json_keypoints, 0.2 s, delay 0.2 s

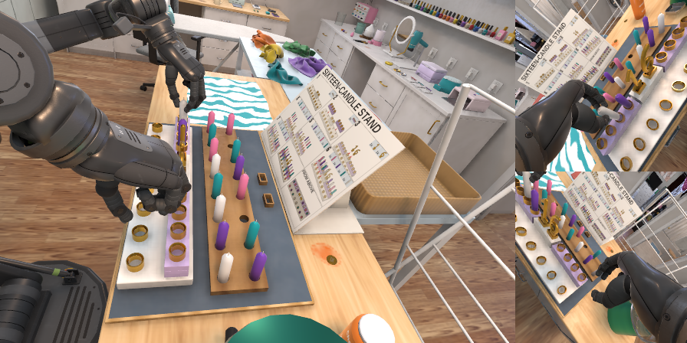R 449 -245 217, 0 0 -100, 90 43 0, 29, tips 15 25 124, 24 69 125, 7 69 125, -10 40 66, -21 39 59. L 490 138 167, 0 0 -100, -91 42 0, 13, tips 15 -33 124, 23 -60 125, 6 -60 125, -10 -43 56, -22 -42 51. Base. Camera 492 -510 508, 26 74 -62, 96 -17 20
{"right": {"points": [448.6, -245.0, 336.6, 426.4, -255.6, 216.6, 470.9, -234.6, 216.6], "thumb": [15.1, 24.8, 124.2], "index": [23.8, 68.9, 125.2], "middle": [6.5, 69.1, 125.4], "ring": [-9.9, 40.1, 66.0], "little": [-21.5, 38.9, 59.2]}, "left": {"points": [489.9, 138.0, 287.1, 475.4, 144.5, 167.1, 504.9, 130.7, 167.2], "thumb": [14.8, -32.8, 124.2], "index": [23.4, -60.4, 125.3], "middle": [5.9, -60.4, 124.7], "ring": [-10.0, -43.1, 55.8], "little": [-21.8, -41.7, 50.9]}, "base": [0.0, 0.0, 0.000]}

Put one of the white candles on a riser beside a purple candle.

{"right": {"points": [448.6, -245.1, 336.6, 426.3, -255.7, 216.6, 471.0, -234.6, 216.6], "thumb": [15.4, 25.3, 124.1], "index": [24.1, 69.0, 125.0], "middle": [6.6, 69.3, 125.4], "ring": [-9.9, 40.1, 66.2], "little": [-21.0, 38.9, 59.0]}, "left": {"points": [491.2, 140.1, 265.2, 481.2, 142.3, 145.2, 499.4, 134.0, 145.2], "thumb": [15.0, -35.9, 124.1], "index": [23.8, -58.5, 125.5], "middle": [5.9, -59.4, 124.7], "ring": [-10.2, -43.4, 55.7], "little": [-21.3, -41.2, 51.4]}, "base": [0.0, -0.1, 0.000]}
